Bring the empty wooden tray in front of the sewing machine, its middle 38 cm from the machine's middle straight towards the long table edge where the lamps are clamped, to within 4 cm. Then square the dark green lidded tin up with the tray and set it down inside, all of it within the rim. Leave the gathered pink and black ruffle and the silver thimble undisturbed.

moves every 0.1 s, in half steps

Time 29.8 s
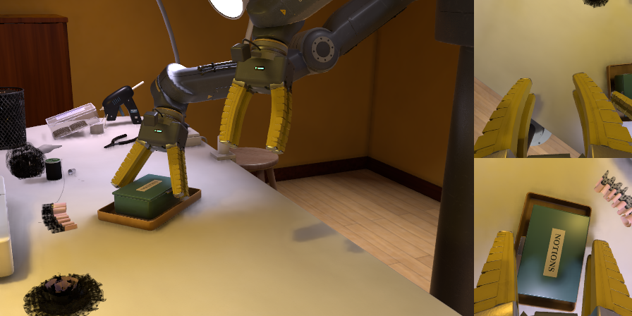C516 R455594507480584450406497533110e545528569 L506558468482590461410500543064e559469424

hold
R500498500
R501486502
R503470505
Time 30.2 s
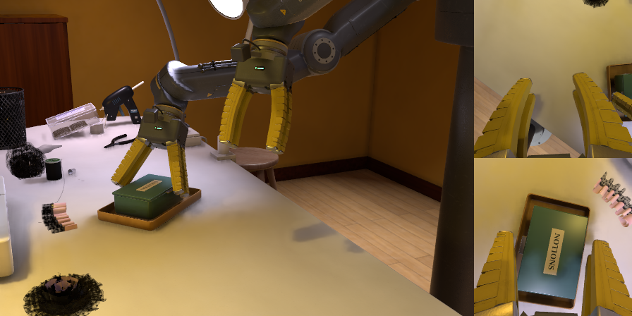C516 R455592508480584450406497533110e546529569 L506558468482590462410500543064e559469424

R506448510500498500500
R510430517498496499500e517522498
R519420530496490499500e515528514
R531422539497482497500e511528520
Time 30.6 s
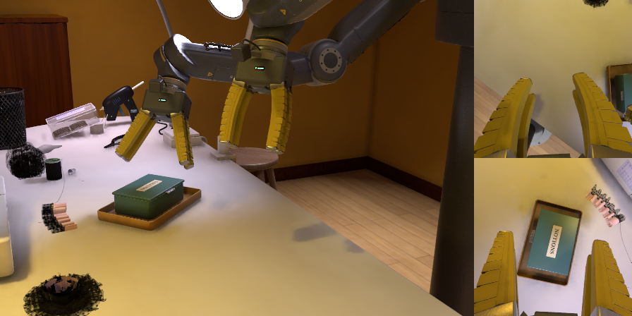C516 R459577513482583447404498528110e550535570 L506558468482591462410500543064e559469424

R536430543495478497500
R535438540494478498500
R527454532496482499500
R519470522497488497500
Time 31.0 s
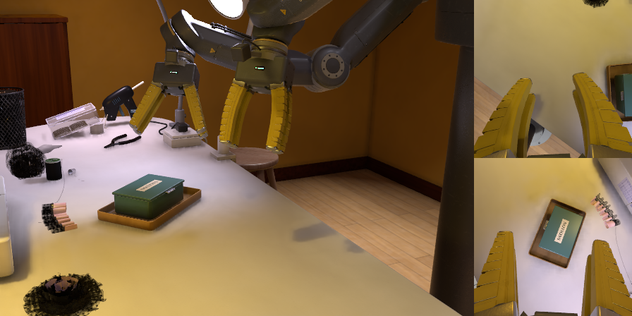C516 R465566520489582443401498516110e553538571 L506558468482591462410500543064e559469424

R509486511
hold
hold
hold
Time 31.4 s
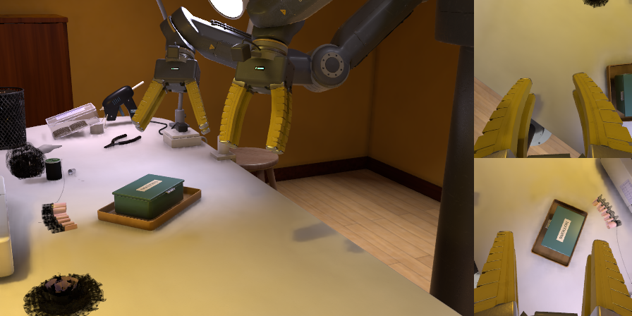C516 R466564522492581442401500514110e553538571 L506558468482590461410500543064e559469424

hold
hold
hold
hold
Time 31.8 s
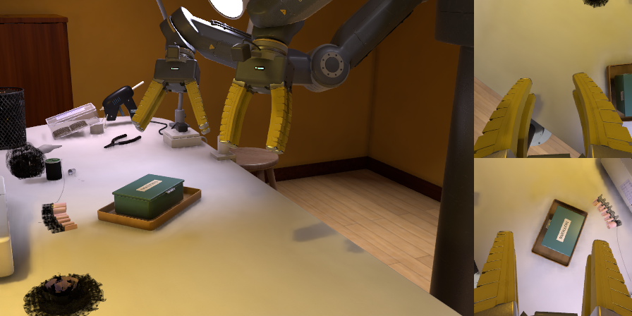C516 R466564522492581442401500514110e552538571 L506558468482590461410500543064e559469424

hold
hold
hold
hold
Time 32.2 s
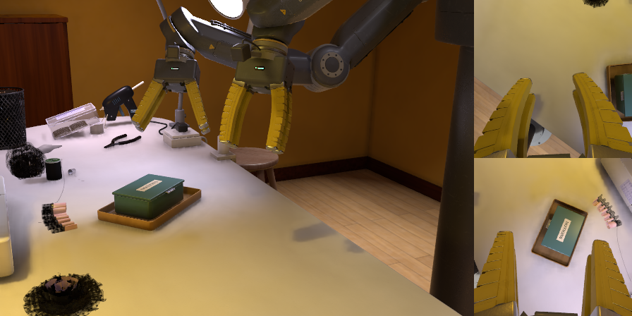C516 R466564522492581442401500514110e552538571 L506558468482590461410500543064e559469424

done
